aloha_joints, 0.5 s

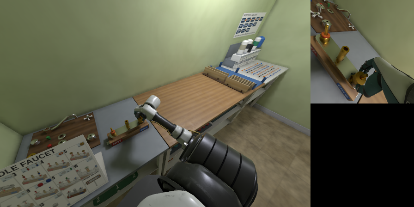R joints 2 35 114 31 -75 11, 452 -359 103, 0 0 -100, 100 6 0, 33, tips 15 22 124, 24 71 125, 6 70 125, -10 41 59, -22 41 54. Torso joints 440. Base. Head -48 42. Camera 46 -69 689, 50 -55 -67, -74 -67 0
[0.038, 0.611, 1.993, 0.538, -1.313, 0.190, 0.35, 0.015, 0.022, 0.124, 0.024, 0.071, 0.125, 0.006, 0.070, 0.125, -0.010, 0.041, 0.059, -0.022, 0.041, 0.054, 0.440, 0.000, 0.000, 0.000, -0.837, 0.733]

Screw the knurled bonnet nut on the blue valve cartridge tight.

[0.215, 0.152, 1.833, -0.375, -1.640, 0.855, 0.20, 0.018, 0.035, 0.122, 0.023, 0.066, 0.124, 0.006, 0.064, 0.123, -0.010, 0.042, 0.056, -0.022, 0.042, 0.051, 0.440, 0.000, 0.000, 0.000, -0.835, 0.733]
